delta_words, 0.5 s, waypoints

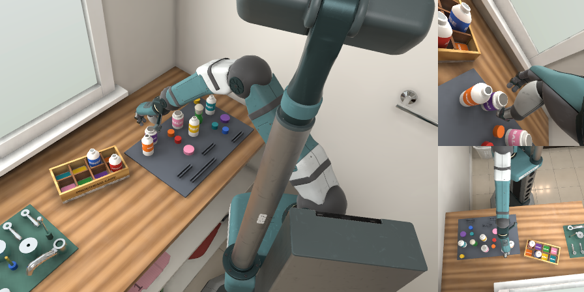R -156 917 889, 9 98 16, -87 0 50, 54, tips 15 12 125, 24 81 126, 6 82 125. Base. Camera 1013, 8 75 66, 99 -11 0

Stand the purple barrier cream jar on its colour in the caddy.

R down 34 away 1 close 17t500509500i500490500m500491500 B500500500
